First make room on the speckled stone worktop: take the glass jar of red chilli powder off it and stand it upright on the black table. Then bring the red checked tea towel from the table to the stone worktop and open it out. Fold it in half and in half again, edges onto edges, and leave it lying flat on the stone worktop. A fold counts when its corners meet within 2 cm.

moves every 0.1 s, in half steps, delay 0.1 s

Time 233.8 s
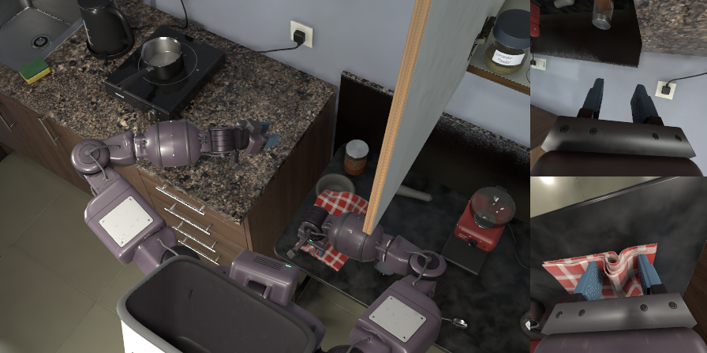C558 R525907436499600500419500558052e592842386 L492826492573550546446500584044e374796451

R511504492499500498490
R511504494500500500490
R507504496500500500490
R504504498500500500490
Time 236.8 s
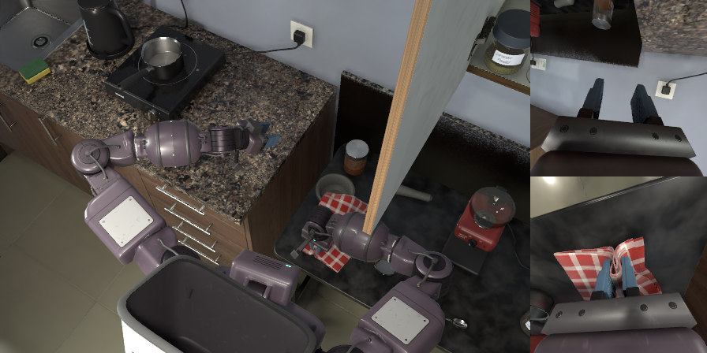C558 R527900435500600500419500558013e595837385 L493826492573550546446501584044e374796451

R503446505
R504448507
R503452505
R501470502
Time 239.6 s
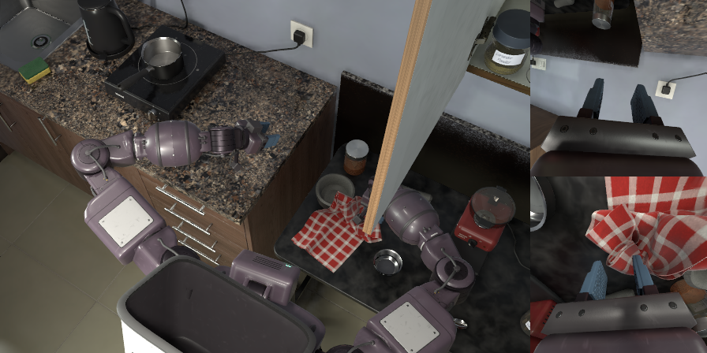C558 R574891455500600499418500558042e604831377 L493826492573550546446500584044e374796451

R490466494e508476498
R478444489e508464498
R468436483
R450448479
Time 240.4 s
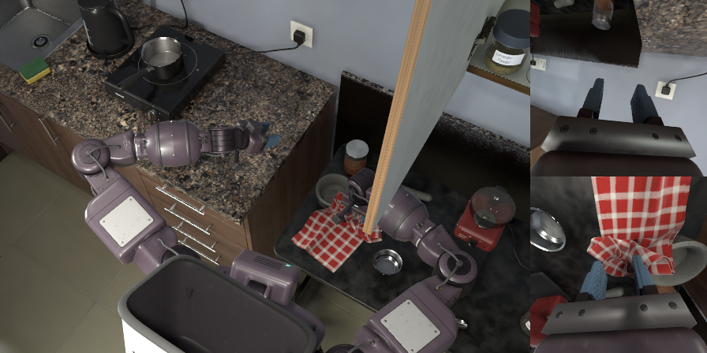C558 R552878447500600500418500558042e603824379 L493826492573550546446501584044e374796451

R404510470
R414522472
R425532475
R436544478
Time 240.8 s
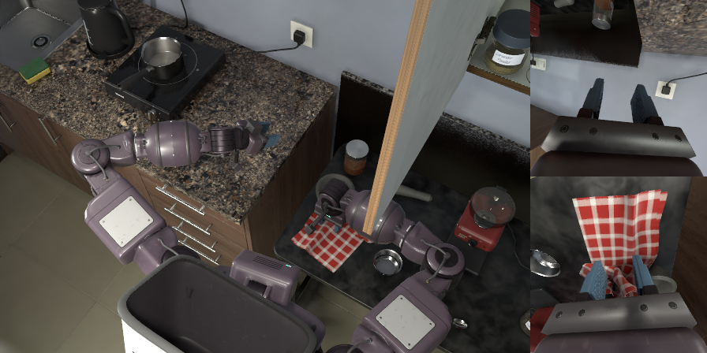C558 R533882442500600499418500558042e597828385 L493826492573550546446501584044e374796451

R444552480
R448556480
R454552482
R473534488
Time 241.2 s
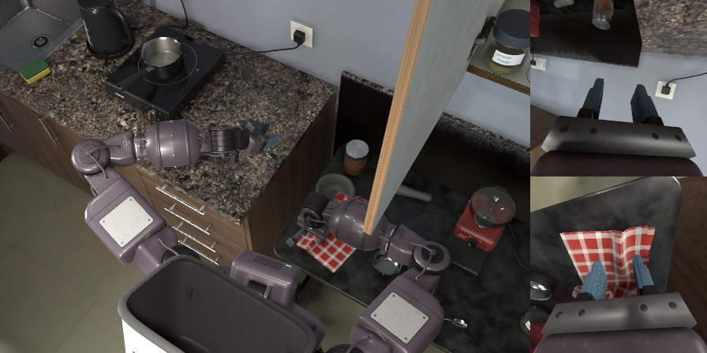C558 R521894437500600499418500558042e591835389 L493826492573550546446501584044e374796451

R491512496
hold
hold
R501518502500502500492
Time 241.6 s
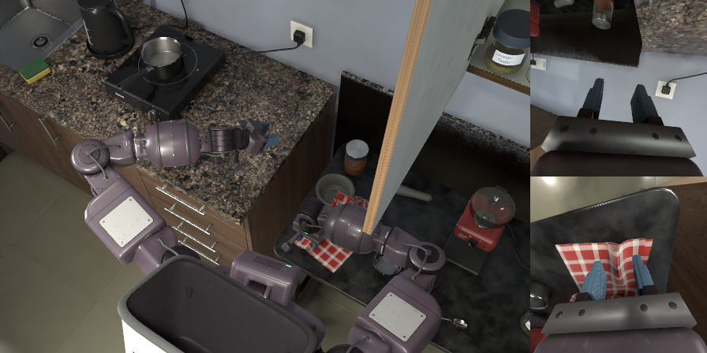C558 R520895437500600499418500558042e590836389 L492826492573550546446500584044e374796451

R503536501502504499460
R502544499502504499460
R501536502501502502460
R500522500501500502469
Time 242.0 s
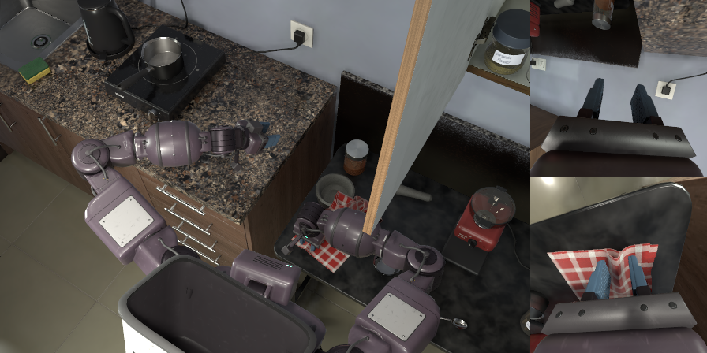C558 R520903437500600500420500560016e589841389 L493826492573550546446501584044e374796451

R502508499500500500500
R500500500
hold
hold
hold
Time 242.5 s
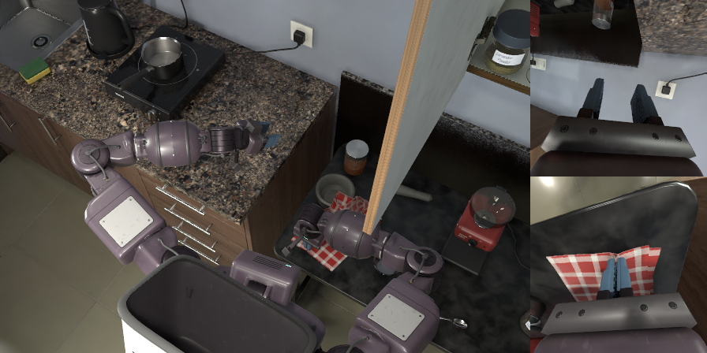C558 R521904437500600500420500560002e589841388 L493826492573550546446500584044e374796451

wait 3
R508478498 L511514478491494512500
R515458494 L520528457483490523500
R523448492 L525532445479488528500
R524454489 L523532446477488529500e552502538
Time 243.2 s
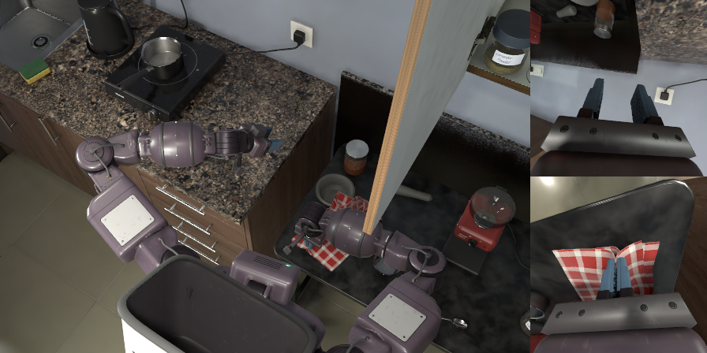C558 R523898436500600500420500560002e593837387 L495830486565561545442501582044e380798456

R533460489504500507500 L523532446477488529500
R542468486510500515500 L525532445479488528500
R551476481514500522500 L525534445479488528500
R556480481516500525500 L522534449479488528505
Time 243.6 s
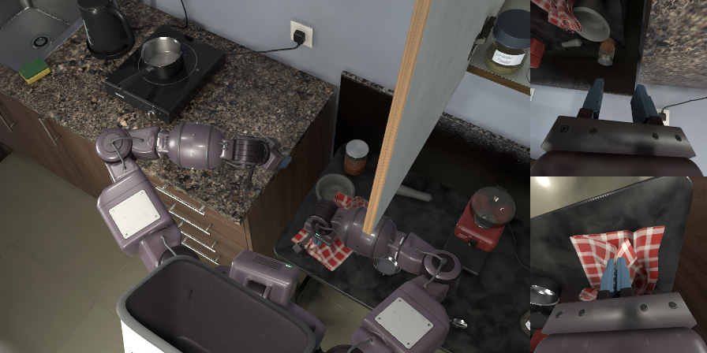C558 R530890433493600505420491559002e603834377 L500837474546580538435502576044e394799464

R559484479517500527500e565498410 L520540448477488529500
R561484478517500527500 L519546451478490526500
R559482479517500527500 L517556456480490522500
R556484481515500524500 L516564459484492516500e555520518
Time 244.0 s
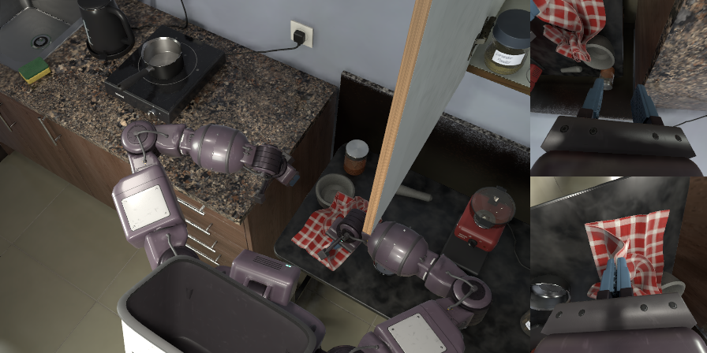C558 R543886429473595518424468557002e616834357 L505846464526593527428500570048e409802470

R534490488509500516500 L516572462484492513500
R511496496 L514578463484492513500
L511584466484492513500
L514582467484492513500
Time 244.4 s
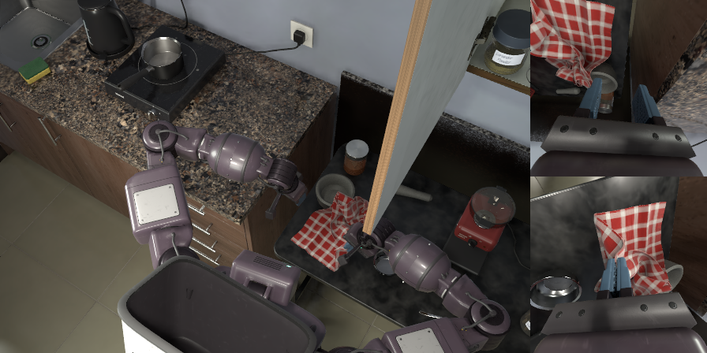C558 R549884427465591523427458555002e619834350 L508863455515598517424500565049e420810474

L515582465484492513500
R500500500 L513582466483492511500e544544506
L511584466483492511500e542546502
L512576468486492512500e540546499
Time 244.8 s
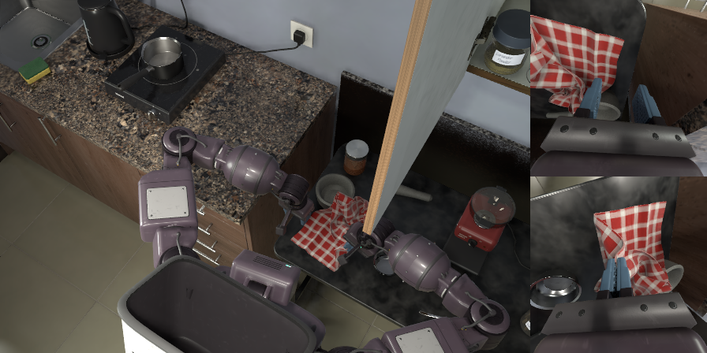C558 R549885427465591523427458555002e619834350 L511881448504600505420500560049e429820475

L506546478
L502516492496498502500
hold
R500502500
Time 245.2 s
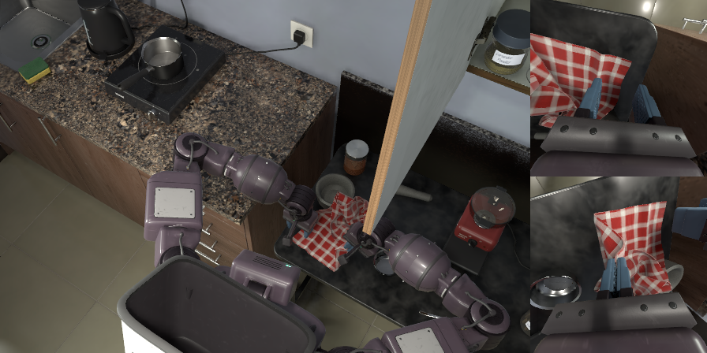C558 R549884427465591523427458555002e619833350 L512889444500600500418500558049e433824474

hold
hold
L497498499
L497498499
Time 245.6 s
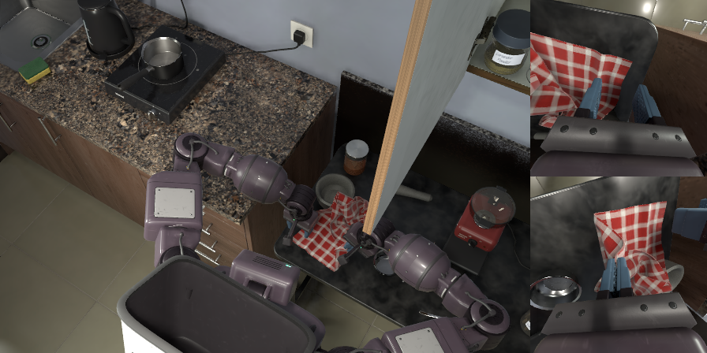C558 R549884427465591523427458555002e619833350 L512889444500600500418500558049e432824474

hold
hold
hold
Le505478502
Le513456502
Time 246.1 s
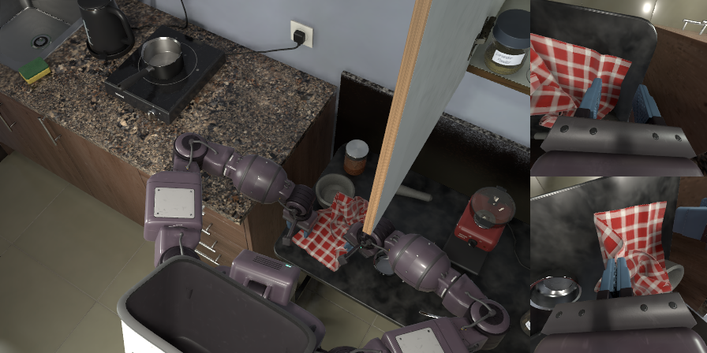C558 R549885427465591523427458555002e619834350 L512889444500600500418500558049e433822475

Le516448500
Le518450499
Le517450498
Le519450497
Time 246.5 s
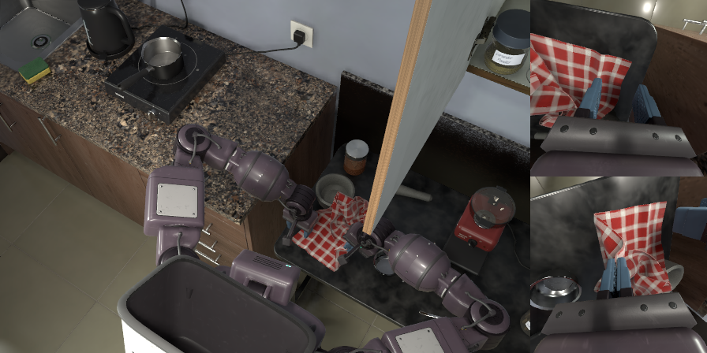C558 R549885427465591523427458555002e619834350 L512889444500600500418500558049e436811475

Le519452494
hold
hold
Le504494500
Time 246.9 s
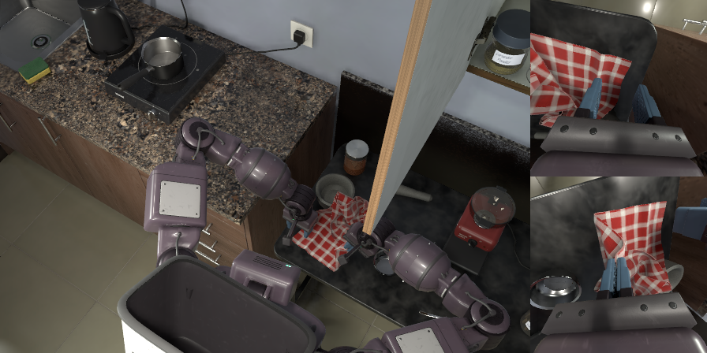C558 R549884426465591523427458555002e619834350 L512889444500600500418500558049e439805474

R500500500
hold
hold
L500504500500500500497
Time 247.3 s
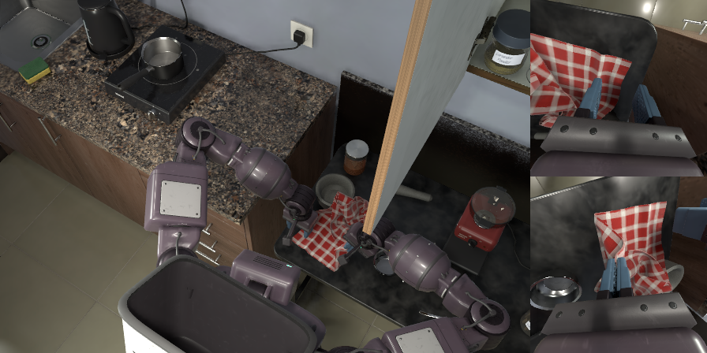C558 R549884426465591523427458555002e619834350 L512889444500600500418500558049e439804474

L501526497500506500500
L502548495500510500500
L502560495500512500500
L503558496500512500500
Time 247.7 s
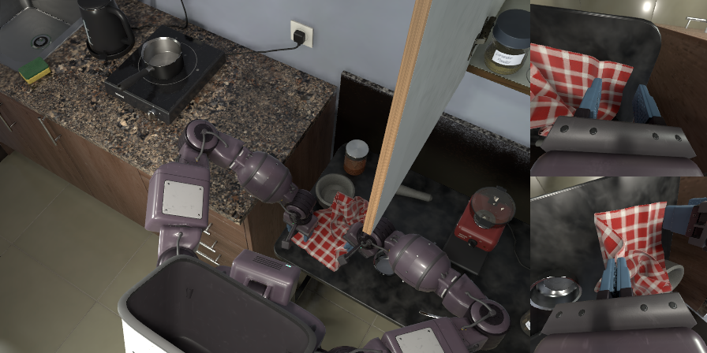C558 R549885427465591523427458555002e619834350 L512897443500600500422500563046e442810474

L501548497500508500500
L499538498500504500500
L500530500
L500524500500502500500
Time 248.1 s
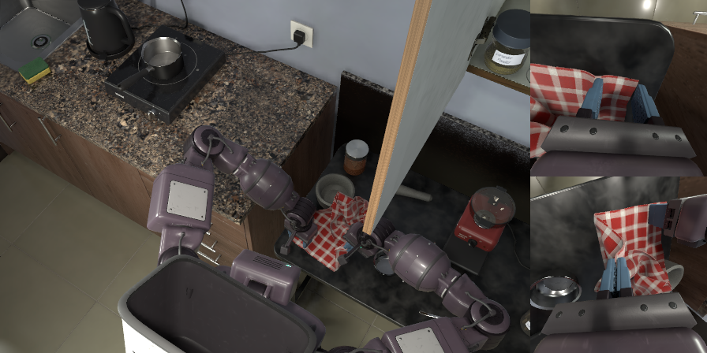C558 R549884426465591523427458555002e619834350 L512906443499600500425500566046e444816474

hold
L500508500
hold
hold
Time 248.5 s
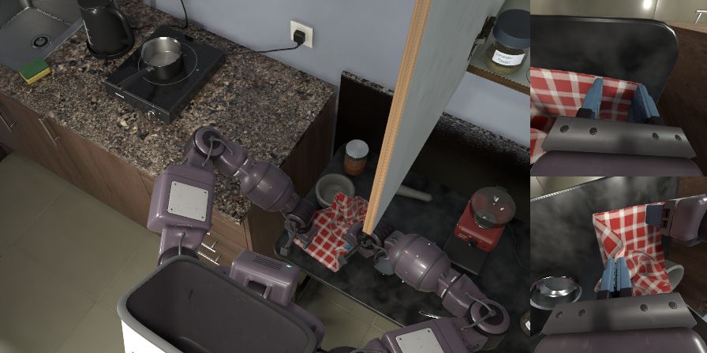C558 R549885426465591523427458555002e619834350 L512907443500600500425500566046e444816474

L500508500500500500490
L500508500500500500490
L500508500500500500490
L498508501500500500490
hold
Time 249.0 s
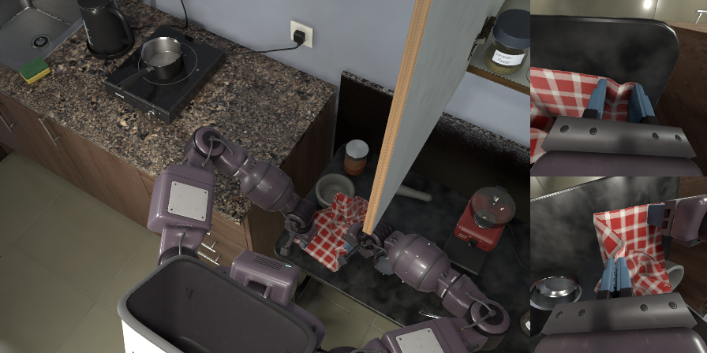C558 R549885426465591523427458555002e619834350 L513907443500600500425500567037e444816474

hold
hold
hold
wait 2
L500506500500498500490
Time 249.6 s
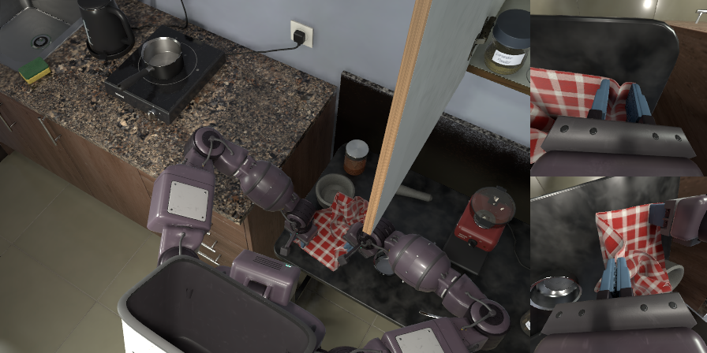C558 R549884426465591523427458555002e619834350 L512907443500600500425500567029e444816474

L500506500500498500490
hold
hold
L498506501500500500492
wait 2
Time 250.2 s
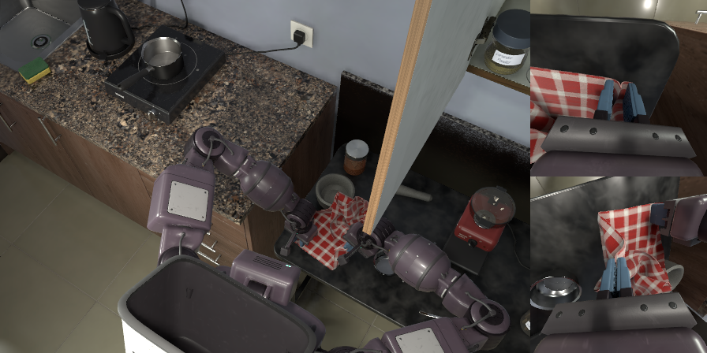C558 R549884426465591523427458555002e619834350 L512907443500600500425500566019e444816474

hold
hold
hold
L500506500500500500494
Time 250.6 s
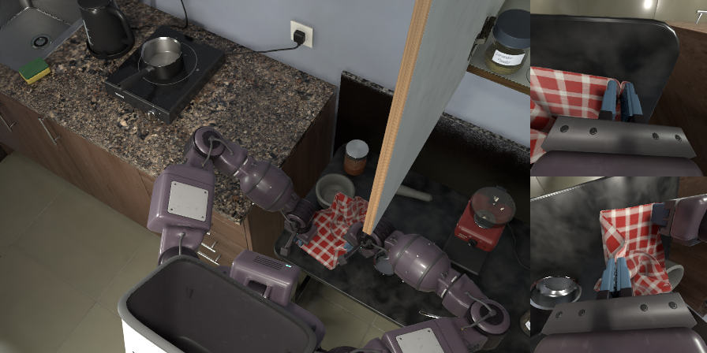C558 R549884426465591523427458555002e619834350 L512907443500600500425500566011e444816474

hold
L498506501500500500504
L498506501500500500495
hold
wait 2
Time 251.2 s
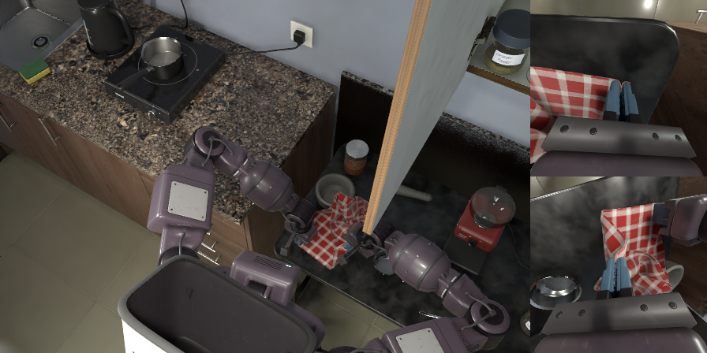C558 R549884426465591523427458555002e619834350 L513907443500600500425500566003e444817474

hold
hold
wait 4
L499480503e499480498
L499454503
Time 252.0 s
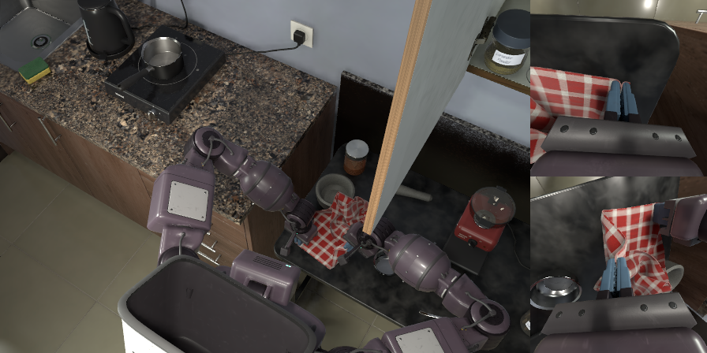C558 R549885426465591523427458555002e619834350 L512906443500600500425500566002e444815474

L504436503
L503438501
L502440504
L502444504
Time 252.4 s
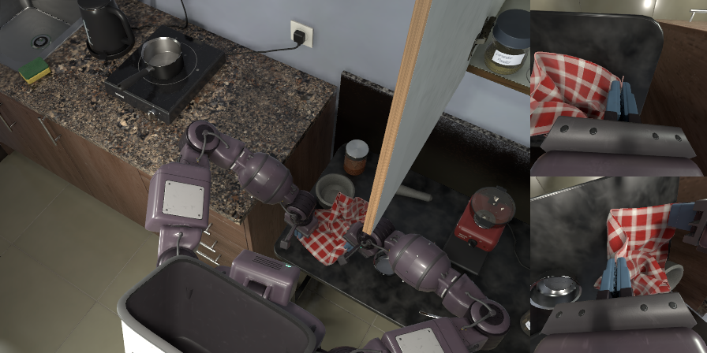C558 R549884427465591523427458555002e619834350 L513892444500600500425500566002e441807474

L501464502
hold
hold
hold
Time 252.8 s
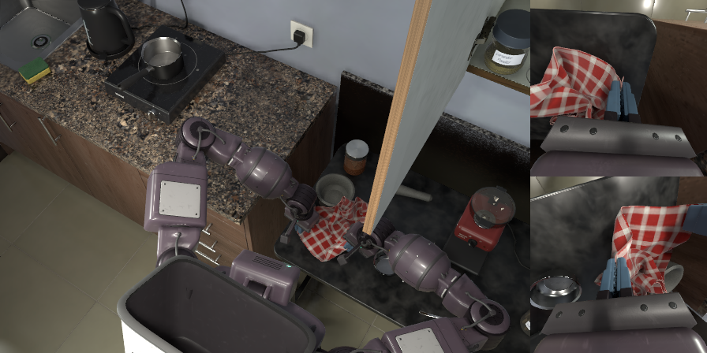C558 R549885427465591523427458555002e619834350 L513888444500600500425500566002e440804474

hold
hold
hold
L500504500
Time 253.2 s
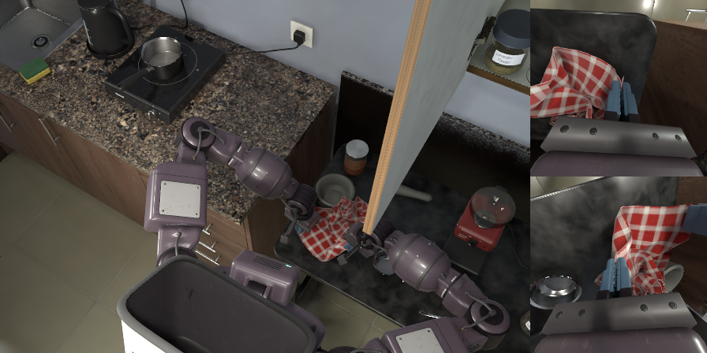C558 R549884426465591523427458555002e619833350 L513887444500600500425500566002e440804474

hold
hold
hold
R497466499500502513500 L498456505500492500500e489468497
R496432500499506528500 L495412512500484500500e473444492
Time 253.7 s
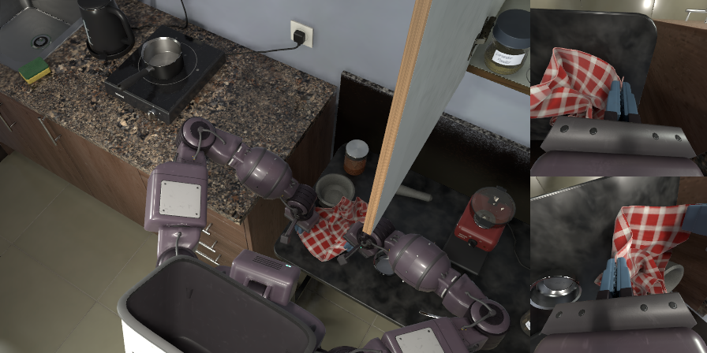C558 R549884426464590523428457555002e620833349 L513887444500600500425500566002e439802474

R497414499499508532500 L496390514500482500500e466438489
R495416498498506533500 L493396513499482503500e466446489
R496422500496506534500 L495400516499482503500e471454488
R496418502498506533500 L495398516500480500500e469450485
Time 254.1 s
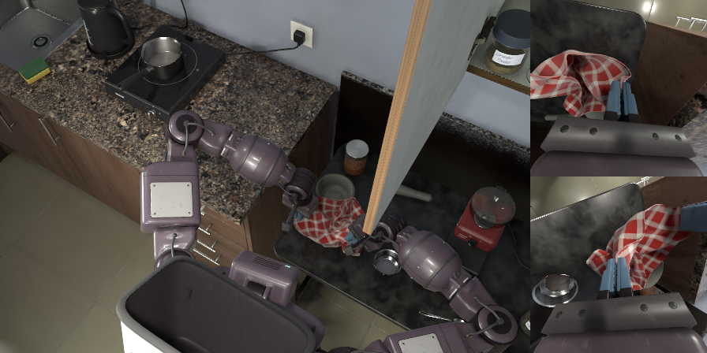C558 R548866426445580524443443559002e622829344 L512864447500600500416500555002e432790471

R496416500499508532500 L493394513500480500500
R496416500499508532538 L496394514500482500500
R496426500498508533500 L499402514500482500500
R496432505498506533500e503500489 L500408513503480496500e481462483
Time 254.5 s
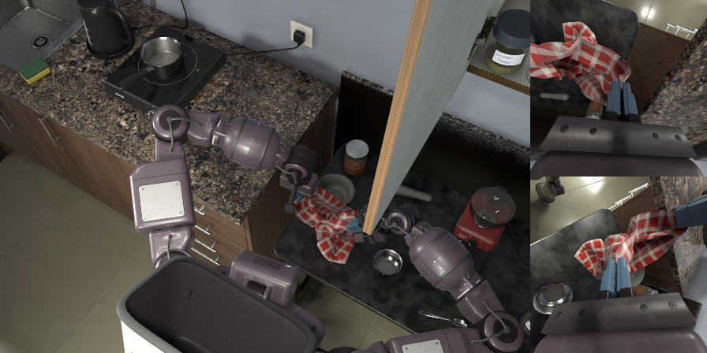C558 R547848426429565527461432562003e623828340 L511841450500600500410500543002e426781467

R494440506498506533500 L502412512505478493500e480464484
R493444504498508533500 L506414511506478490500e482468485
R494454506498508533500 L507422510507478487500e482470485
R495456507498506533500 L508422511507478487500e484470484
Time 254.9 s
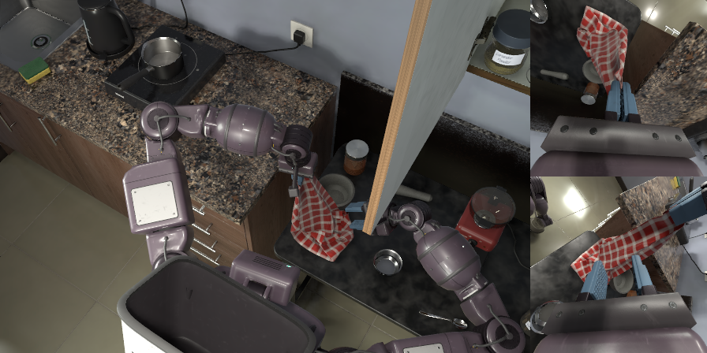C558 R546835427417546530483426565040e623830339 L512822453506600504404505528002e422773464

R492456507498506533500 L507420510507478487500e487472484
R494456506499508532500 L507420510507480487500e491472484
R499464503498508533500 L507424510508480486500e491478487
R503468501498508533500 L511424512508478485500e494476485
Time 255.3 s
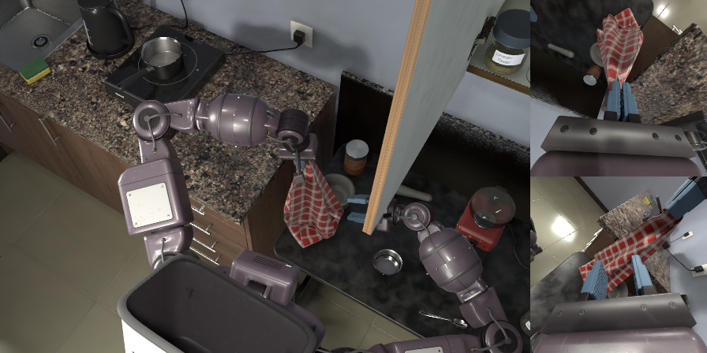C558 R545826429410525535504425566040e622836338 L513805455515598510402513513002e420768461

R506472499499508535500 L510424510506478485500e496474484
R509476495499508535500 L510424506505480484500
R513482491499508535500 L512426505506482481500e504492495
R516488491499508535500 L512430509506482481500e504496498
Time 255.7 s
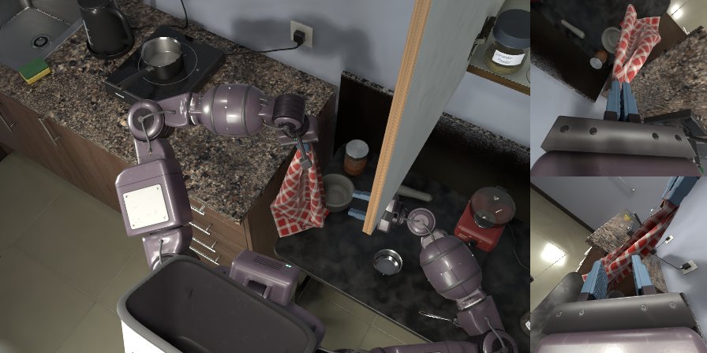C558 R546820428408503540527430566040e621845334 L515788456524595518403525499002e420764458

R521494489499506535500 L512432509506482481500
R522494486499506537500 L512426505506482481500e508488493
R521498484498508538500 L511426503506482481500e514492497
R522504490497508536500 L514432508506482481500
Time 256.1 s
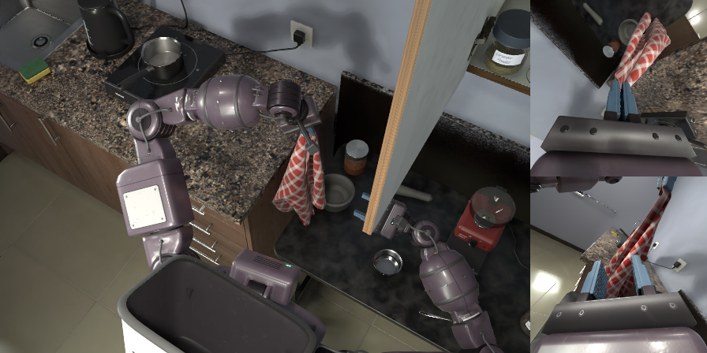C558 R550818425413479545548441565040e617859328 L518773458534590525409538487002e421762457

R518502495499508535500 L514428508505482479500
R513500495499508535500 L511418503505482479500e519492497
R510502497497508536500 L511414503504482477500
R511506503497508536500 L515416508501484477500
